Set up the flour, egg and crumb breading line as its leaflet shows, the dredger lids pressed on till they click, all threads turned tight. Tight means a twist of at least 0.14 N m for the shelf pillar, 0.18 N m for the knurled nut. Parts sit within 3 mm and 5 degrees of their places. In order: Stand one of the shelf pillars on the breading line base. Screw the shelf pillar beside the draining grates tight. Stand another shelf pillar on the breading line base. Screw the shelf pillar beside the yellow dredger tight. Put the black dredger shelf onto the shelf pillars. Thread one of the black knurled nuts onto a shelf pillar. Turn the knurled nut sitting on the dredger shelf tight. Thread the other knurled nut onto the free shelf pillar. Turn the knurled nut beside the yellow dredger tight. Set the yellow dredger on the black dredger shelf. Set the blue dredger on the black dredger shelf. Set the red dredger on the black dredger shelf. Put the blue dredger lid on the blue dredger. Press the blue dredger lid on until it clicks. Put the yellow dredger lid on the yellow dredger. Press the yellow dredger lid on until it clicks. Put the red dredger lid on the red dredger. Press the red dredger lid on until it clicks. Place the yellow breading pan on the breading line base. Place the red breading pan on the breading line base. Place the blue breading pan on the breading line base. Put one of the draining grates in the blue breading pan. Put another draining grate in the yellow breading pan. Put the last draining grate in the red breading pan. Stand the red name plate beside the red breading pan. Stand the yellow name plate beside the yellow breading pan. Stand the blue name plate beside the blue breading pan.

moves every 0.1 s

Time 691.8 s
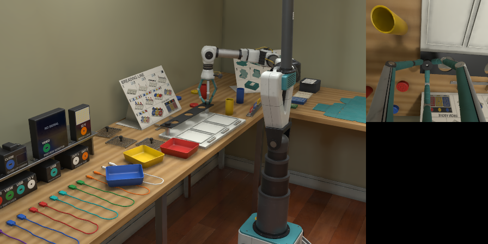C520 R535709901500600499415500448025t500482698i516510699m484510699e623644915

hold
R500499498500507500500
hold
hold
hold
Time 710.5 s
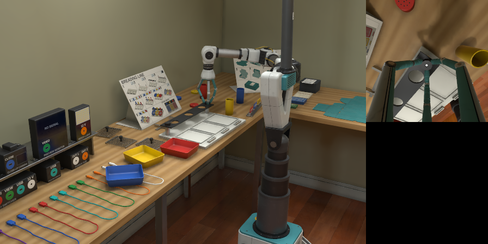C520 R535709901500600499588499452025t500480698i515509698m484509699e623643915

R500499498500524500500
R501499498501524500500
R501499498501524500500
R500499498500525500500
R500499499500525500500
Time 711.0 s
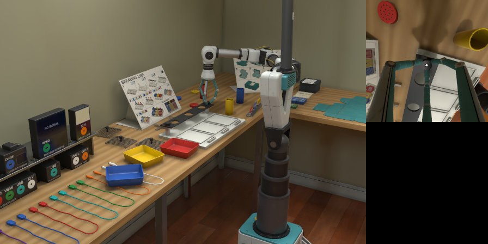C520 R535709901500600500568500427025t500480698i515509698m484509699e623643915

R500499499500524500500
R500498499500524499500
R500499498500524500500
R500499498500524500500
R501499498500524500500
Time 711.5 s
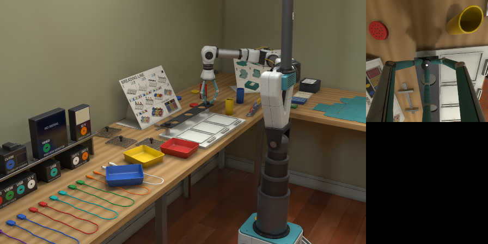C520 R535709901500600499538499408025t500480698i515509698m484509699e623643915

R501498499500524500500
R500499499500524500500
R500499499500524500500
R500499498501524499500e499497500
R500499498501524499500
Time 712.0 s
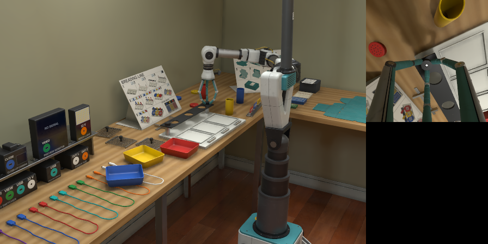C520 R535709901500600500501500400025t500480698i515509698m484509699e623644915

R500499499500524500500
R500499499500525500500
R501499499500525500500
R500499498500524500500
R500499499500524500500
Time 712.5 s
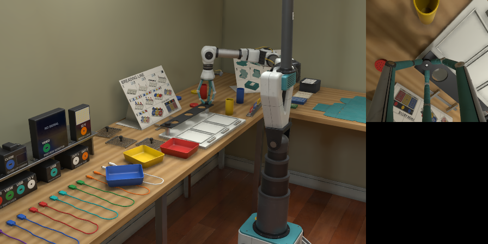C520 R535709901500600500466500406025t500480698i515509698m484509699e623643915

R500499499500524500500
R501499499500524500500
R500499498500524500500
R500499499500524500500
R500499499500524500500
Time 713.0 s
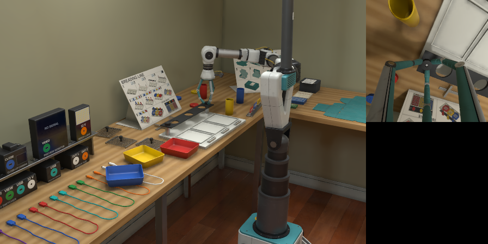C520 R535709901500600499438499422025t500480698i515509698m484509699e623644915

R500499499500524499500
R501499498500524499500
R500499498500524500500
R500499499501524500500
R500499499501524500500
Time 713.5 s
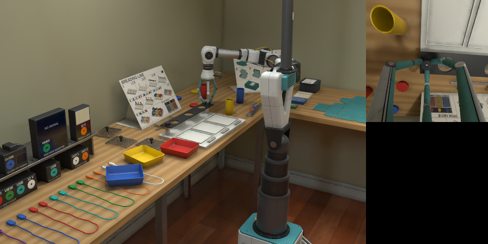C520 R535709901500600500413500451025t500480698i515509698m484509699e623644915

R501499499500518500500t499521493i476484489m526479487
hold
R501499499500504500500
hold
hold
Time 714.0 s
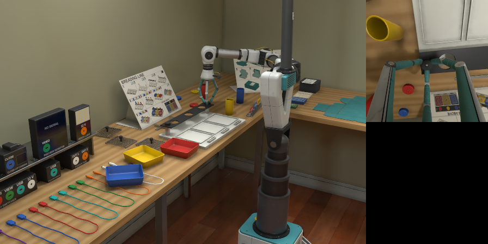C520 R535709901500600500407500462025t500480698i516508698m484509699e623644915

hold
Rt500513496i485491494m516487493
Rt500502499i497498499m503498499
Rt500499500i501500500m499500500
Rt500499500i501501500m499500500
Rt500498500i501501500m499500500
Rt500498500i502501500m498501500
Rt500497500i503501500m497501500
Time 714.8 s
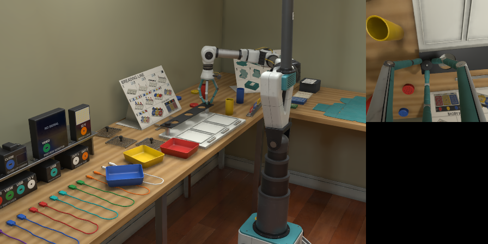C520 R535709901500600500407500462031t500477698i518510699m482511699e623644915

Rt500499500
Rt500499500i503502500m497502500
Rt500499501i502502501m497502500
R500498498500492500500t500498501i502502501e500497500
R500498499500471500500
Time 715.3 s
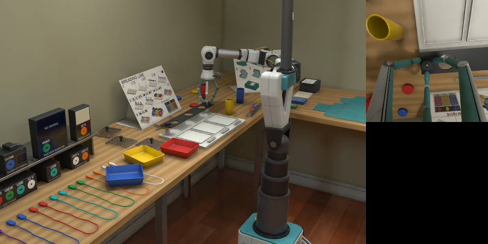C520 R535709901500600500408500461040t500474699i523513699m477513699e623644915

R500497499500451500500
R501498499500437500500
R501498498500432500500
R501499498500431501500
R500498498500431501500e501498500
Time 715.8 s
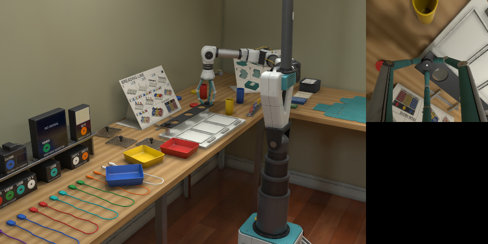C520 R535709901500600500476500403041t500474699i523513700m477514699e623644915

R500499499500431500500
R500498499500431500500
R500499498500431500500
R501499498500431500500
R501499498500430501500
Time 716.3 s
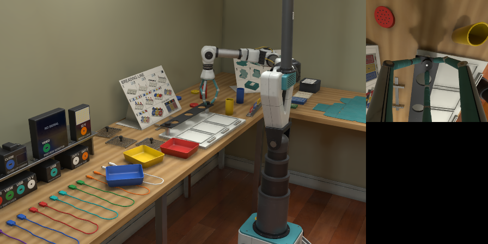C520 R535709901501600500561499421041t500474699i523513700m477514699e623643915

R500498499500430501500
R500498499500431501500e503497501
R500498499500431500500
R501499498500431500500
R500499498500431500500
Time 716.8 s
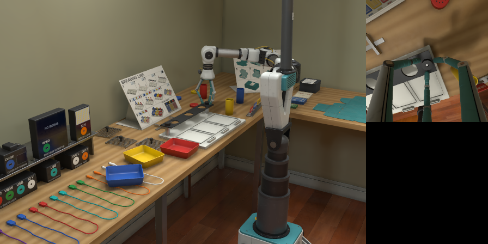C520 R535709901500600500600500509041t500474699i523513700m477514699e623642915

R500499499500431500500
R500499499500431500500
R500499499500430500500
R501498498500430501500t500504500i496498500m504498500
R501498498500431501500t500505500i496497500e502498500
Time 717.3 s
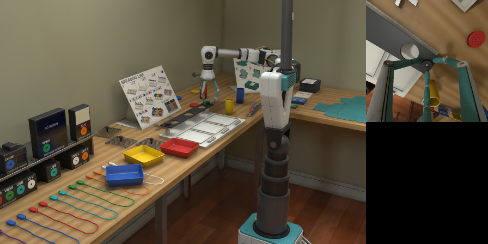C520 R535709901500600500537500593036t500476699i521512700m478513699e622643915

R501498498500439500500t500505500i496497500m504497500
R500499499500460500500t500505500i496497500m504497500
R500499499500480500500t500504500i496498500m504497500
Rt500503499i496498499m504498499
Rt500514495i481489493m519489493
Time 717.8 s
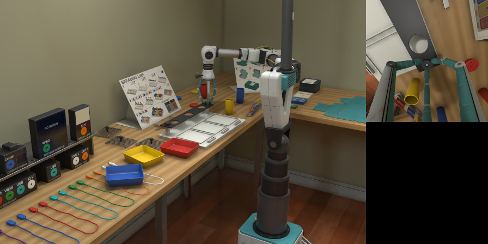C520 R535709901500600500492500600028t500480699i518510700m482510700e623642915

Rt500525490i469482485m531482486
Ri469483485
Rt500522492i470484486m529484487
R500497499t500522492m530484486
R501495499i469483486m530483486
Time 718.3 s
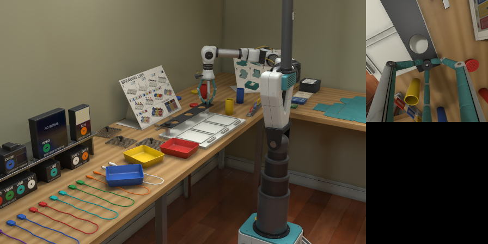C520 R535709901500600500492500600025t500482698i517509699m483509699e623642915

R500494499t500523492
R501493499
R500493499
R500493499
R500493499
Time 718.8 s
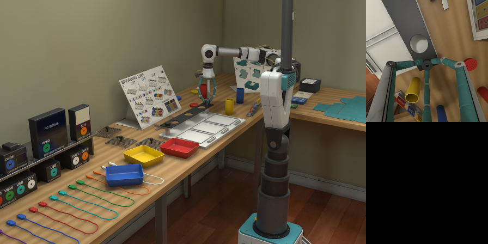C520 R535707901500600500492500600025t500482698i517509699m483509699e623642915

R501493499
R501493499
hold
R500497498
hold
Rt500521492i469484486m531484486
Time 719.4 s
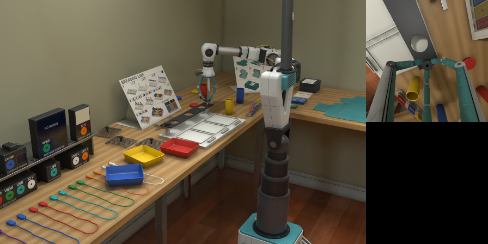C520 R535705901500600500492500600025t500483698i517509699m483509699e623641915

hold
hold
Rt500522492i467483484m532482485
R500501498t500523492i466482484m533482484
R500502498
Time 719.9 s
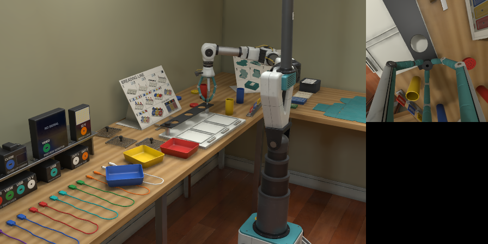C520 R535705901500600500492500600024t500483698i517509699m483510699e623641915

R501504498
R501503499
R501503499
R500503499t500522492i467483485m533483485
R500504499
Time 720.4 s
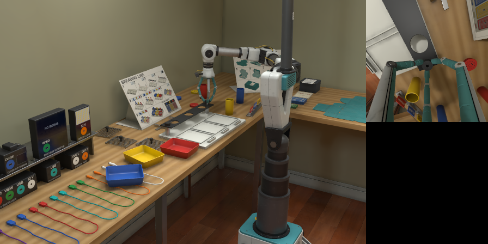C520 R535707901500600500492500600024t500483698i517509699m483510699e623642915

R500498499
hold
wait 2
Ri466483484
hold
hold
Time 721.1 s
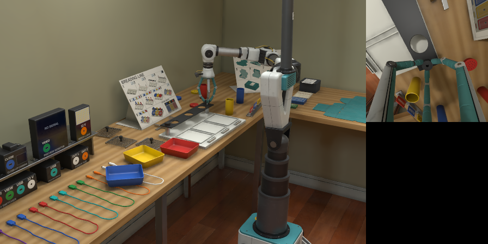C520 R535706901500600500492500600024t500483698i517509699m483510699e623642915

R501499498
R501500498
R501501498
R501502498
R500502499
R500502499
R500502499
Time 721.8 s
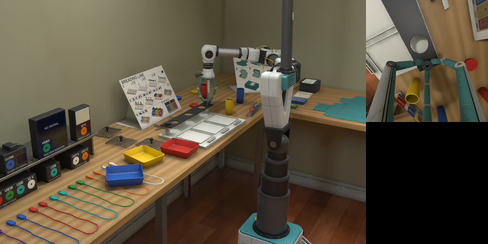C520 R535708901500600500492500600024t500483698i517509699m483510699e623642915

R501502499
R501502499m534483484
R501502499
R500502499
R500502499
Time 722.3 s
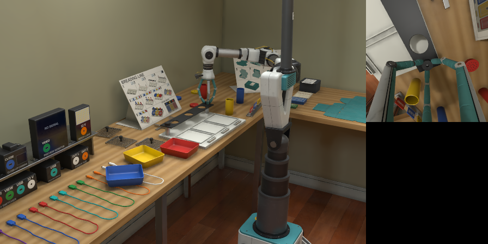C520 R535709901500600500492500600024t500483698i517509699m483510699e623643915

R500502499
R501502499i465484484
R500499499
hold
hold
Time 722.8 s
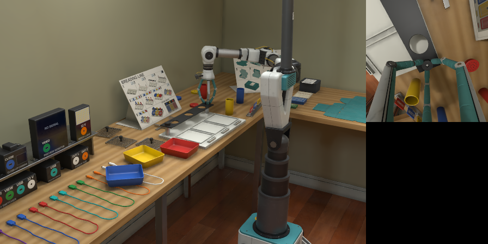C520 R535709901500600500492500600024t500483698i517509699m483510699e623643915

hold
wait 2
R501497498
R501485498
R501473494498501501500
R503469477493503504500
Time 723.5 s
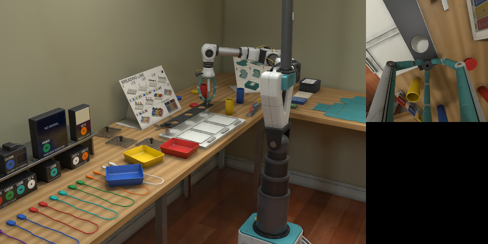C520 R535704900500600499493501600024t500483698i516510699m483510699e623642915

R506477457488506507500t500521493
R509492439482509509500
R511504429479511510500
R510511425476512509500
R509514423475512509500
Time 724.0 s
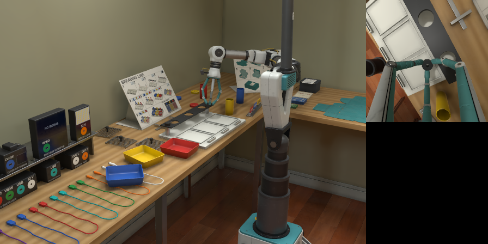C520 R538702877487596477503524597024t500483698i516510699m483510699e632646916

R506516423473511508500e529522498
R502517424472511508500e527523497
R497518427471511508500e523524496
R491519430470511508500e518528495
R485520433470511508500
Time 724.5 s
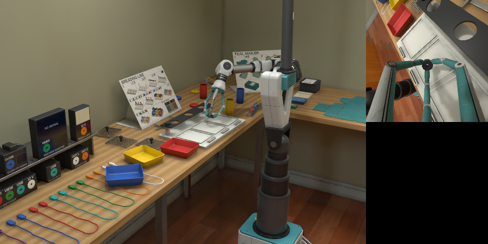C520 R536709841469576442514563576024t500483698i516510699m483510699e641655915

R481521436470511507500t500520494i465484484m534484484
R476522440470510507500
R473522443470509506500
R473521449471508505500
R475518454474506504500t500519494i466485485m533485485
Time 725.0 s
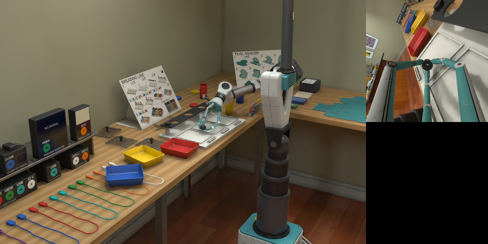C520 R525716815456543421515590540025t500483698i516510699m483510699e639675910

R479514464479505503500i467486485m532485486
R485510472485503503500
R491505484491502502500t500518494i468486485m531486486
Ri468486486
R499499497
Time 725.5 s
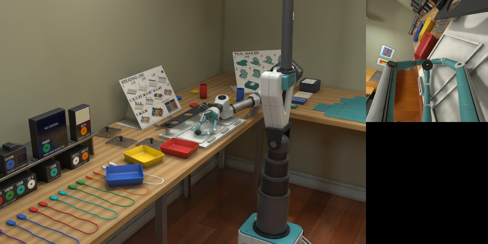C520 R520718806452527417514596523025t500483698i516510699m483510699e636691902

Ri467486485m532485485
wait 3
Rt500519494i467485485m533485485
hold
hold
R501500498
R501502498
R500504498
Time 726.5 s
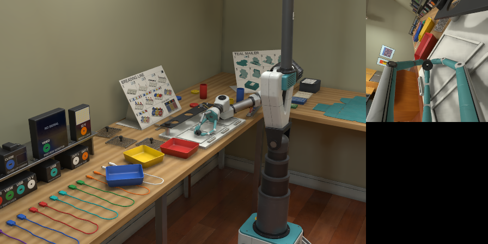C520 R520719806452527417514596523025t500483698i516510699m483510699e637691902

R500505499
R500505499
R500504499t500518494m532486485
R500504499
R500499499
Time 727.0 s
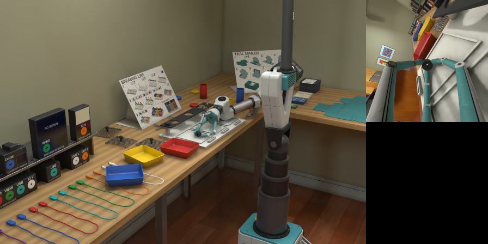C520 R520720806452527417514596523025t500482698i516510699m483509699e637692901

hold
hold
hold
hold
hold
R499497497t500519494i465484484m534486485
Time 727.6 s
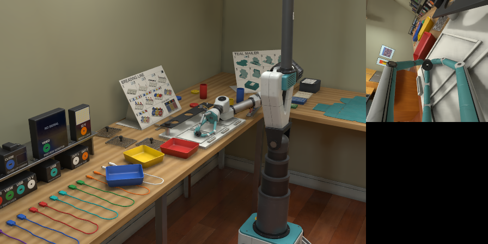C520 R520720806452527417514596523025t500483698i516510699m483510699e637692901

R498496494
R495496489
R492497483
R490499481
R491501482i466485484
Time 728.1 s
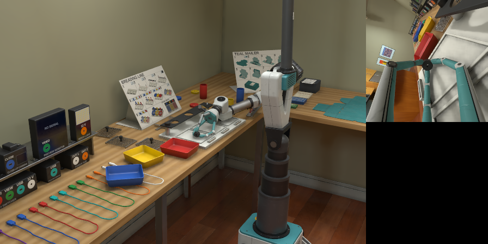C520 R518719802452527417514596523025t500483698i516510699m483511699e633693901

R493502488
R497503492
R499502496
hold
R500500499
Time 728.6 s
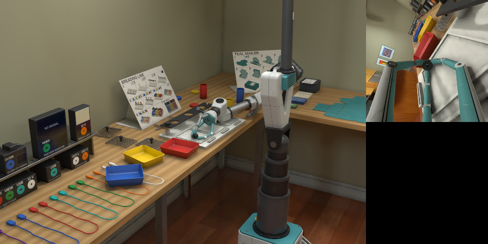C520 R516720799452527417514596523025t500483698i517510699m483511699e630694900

Rt500514496i474488489m525489490
Rt500505499i491496497m509496497
Rt500499500i501500500m500501500
Ri501501500m499501500
Rt500499500i501501500m499501500
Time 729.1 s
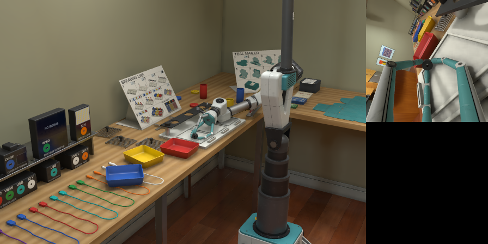C520 R516721799452527417514596523029t500480699i519510699m482511699e630694900

Rt500499500i501501500m499502500
Ri501502500m499502500
hold
R501499498t500499500i501503500m498503500
R501495498501500500500t500492500i507506500m491507500
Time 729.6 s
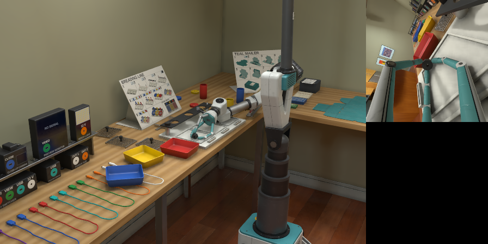C520 R516721799452527417514596523030t500479699i520511699m481511699e630694900

R501491498502500499500t500491500i509507500m489507500
R500490498505500497500i509506500m489507501
R500491497510500494500i503501500m491505501
R500492497516500491500i499499500m493504501
R500492496520500488500i498498500
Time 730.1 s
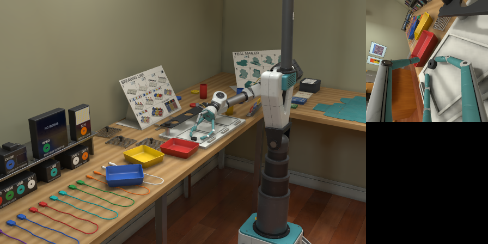C520 R516718799454541421521591535053t500470699i528516699m468519700e624684905

R499493497523500487500m503497500
R499493496525500485500i499499500m506496500e445426511
R498494497526500485500e443429502
R498494497526501485500
R498494497526501485500
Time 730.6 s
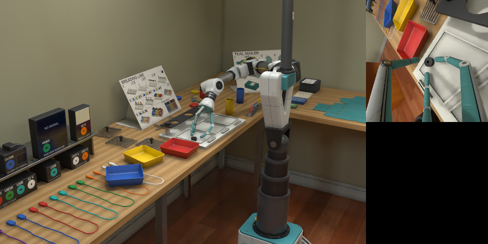C520 R516718799465570439535571561048t500470699i527515699m473516700e601655908

R498494496526501485500
R498494496526500485500
R498495495526500485500
R498496495526500485500
R498496494525501485500e447460453
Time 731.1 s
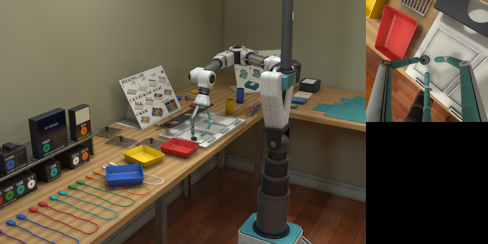C520 R517718800484595473548531582048t500470699i527515699m473516700e577635895

R498497494524500486500
R499497494521500488500
R499498495517500490500
R500498497512500493500
R500499498507500496500
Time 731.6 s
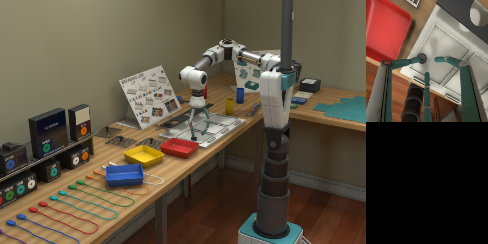C520 R517718800499600499551502586048t500470699i527515699m473516700e561625877

hold
hold
hold
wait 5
R495500492500503500500
R490502485500506500500
